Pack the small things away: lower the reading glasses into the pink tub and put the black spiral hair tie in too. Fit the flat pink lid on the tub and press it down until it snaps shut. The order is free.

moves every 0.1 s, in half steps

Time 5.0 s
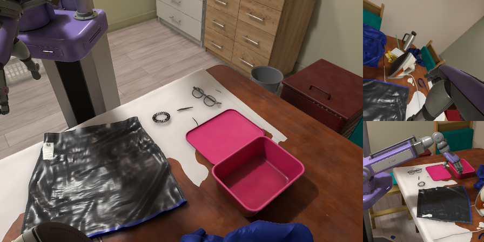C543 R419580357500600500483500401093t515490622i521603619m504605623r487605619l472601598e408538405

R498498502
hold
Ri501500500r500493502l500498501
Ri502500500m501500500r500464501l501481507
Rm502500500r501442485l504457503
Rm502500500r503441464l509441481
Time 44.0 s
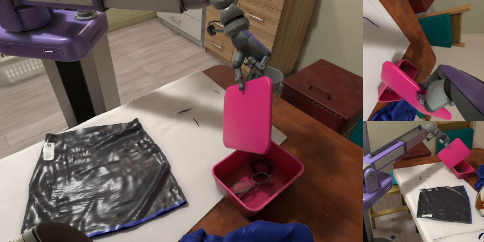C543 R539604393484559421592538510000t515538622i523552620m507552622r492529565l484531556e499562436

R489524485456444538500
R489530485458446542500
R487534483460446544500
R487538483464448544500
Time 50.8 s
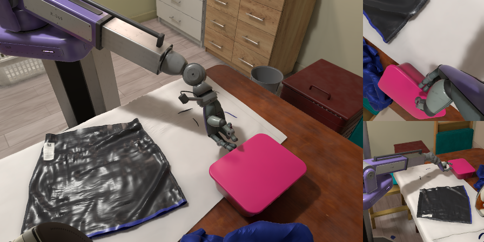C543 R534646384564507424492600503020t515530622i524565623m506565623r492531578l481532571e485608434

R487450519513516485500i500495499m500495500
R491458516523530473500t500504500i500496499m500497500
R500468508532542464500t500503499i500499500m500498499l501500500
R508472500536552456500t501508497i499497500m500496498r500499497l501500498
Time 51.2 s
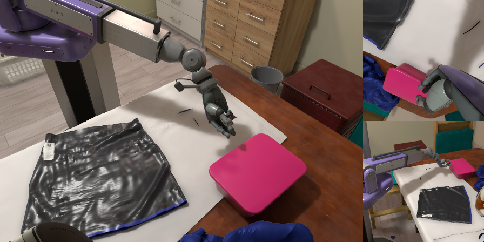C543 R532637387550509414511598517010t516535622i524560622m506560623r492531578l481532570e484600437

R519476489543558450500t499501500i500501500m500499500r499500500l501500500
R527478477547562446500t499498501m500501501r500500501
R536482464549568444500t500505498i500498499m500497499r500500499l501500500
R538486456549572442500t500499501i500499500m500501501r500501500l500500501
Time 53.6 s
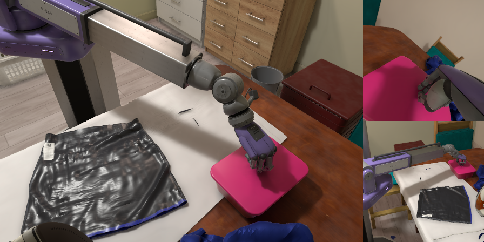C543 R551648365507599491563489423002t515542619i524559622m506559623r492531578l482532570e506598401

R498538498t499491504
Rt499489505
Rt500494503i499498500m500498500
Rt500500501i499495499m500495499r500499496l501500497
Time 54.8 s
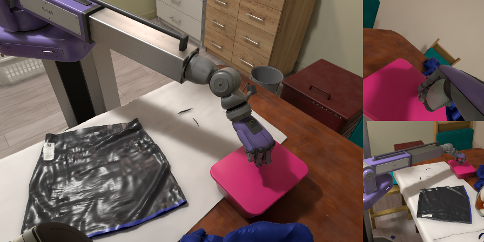C543 R549643367510599487561484423002t515541620i523558622m506558622r492530573l484531564e502595405

R451486556471508479500i500511501r499501503
R447492561467508476500i500506500r499501503l499501506
R449496560465508474500
R462512546465506474500l500501502
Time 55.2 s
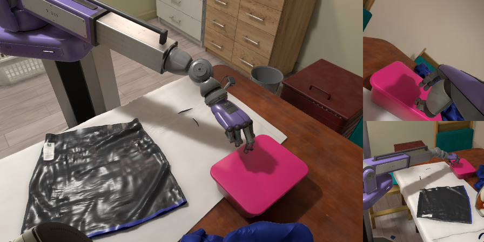C543 R539641378524590465552457426027t515527622i524569623m506569623r491531578l482531569e487602425

R477532529465504476500l500501502
R489548515465502476500
R498550506467500476500
R506534496477498483500
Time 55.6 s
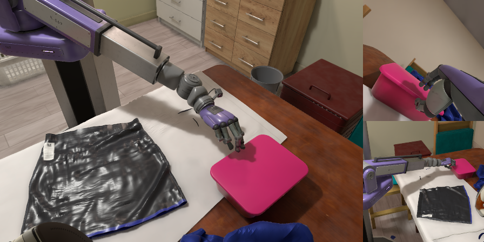C543 R537648381537574444541433439028t515526622i524569623m506569623r491531578l482532570e481621434

R511514489488498491500
R509498486
R504492490
R502486494
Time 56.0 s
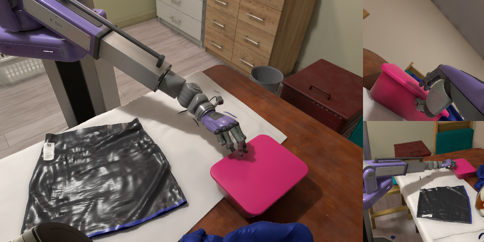C543 R539650379541570441539428443028t515526622i524569623m506569623r491531578l482532570e483625432

R502484496
R500488498
hold
Rt501500500
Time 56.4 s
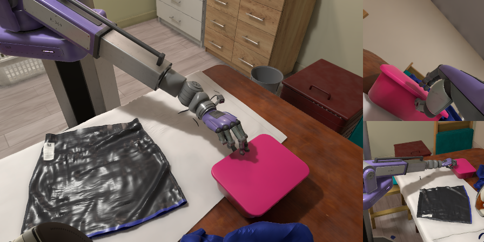C543 R539648378540570441539428442028t515526622i524569623m506569623r491531578l482532570e483624432

hold
hold
R496504502t500501500
R494510504
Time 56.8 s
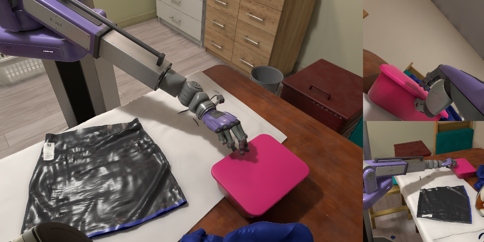C543 R539648379540570441539428442029t515525622i524569623m506569623r491531578l482532570e483624432

R489512511
R483508519t500502500
R474502531t500501500
R468494538t500498500i500501500m500502500
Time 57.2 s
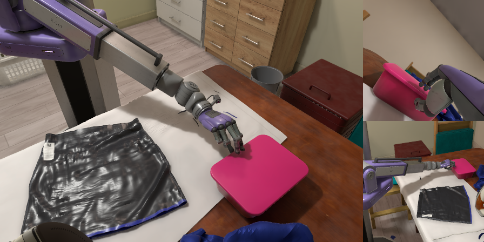C543 R536650382541570441539428443028t515527622i524569623m506569623r491531578l482532570e480626435

R464472544t500494500i500505500m500505500
R462448544t500491500i500508500m500508500
R460432546t500491500i500509500m500509500
R460426548
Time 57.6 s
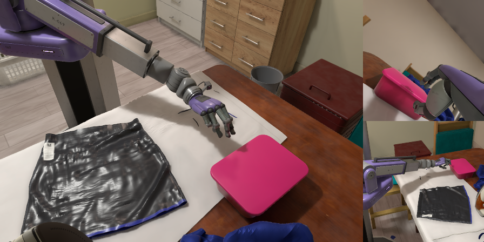C543 R528641392541570441539428442044t515518622i524577623m506577623r491531578l482532570e472618444

R460424548
R462430544
R475454529
hold
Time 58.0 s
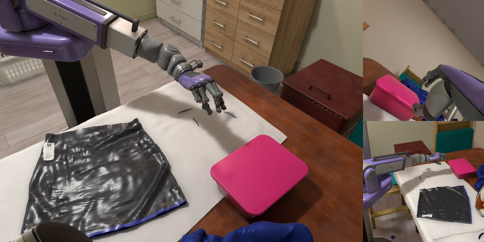C543 R521628401540570441539428442050t515515622i524580623m506580623r491531578l482532570e464606452

hold
hold
hold
hold
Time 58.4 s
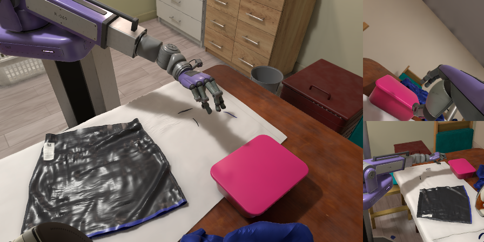C543 R521628400540570441539428442050t515515622i524580623m506580623r491531578l482532570e464606452

hold
hold
hold
hold
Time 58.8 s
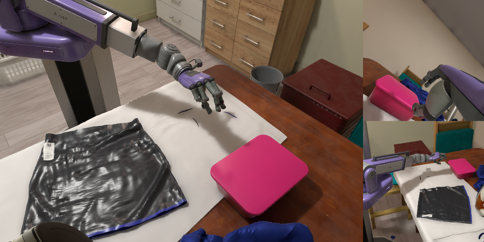C543 R521628400540570441539428442050t515515622i524580623m506580623r491531578l482532570e464606452

hold
hold
hold
hold
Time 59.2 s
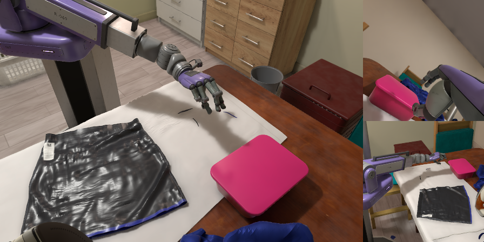C543 R521628400540570441539428442050t515515622i524580623m506580623r491531578l482532570e464606452

hold
hold
hold
hold
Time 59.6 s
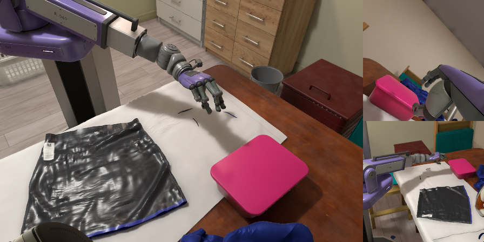C543 R521628400540570441539428442050t515515622i524580623m506580623r491531578l482532570e464606452

done
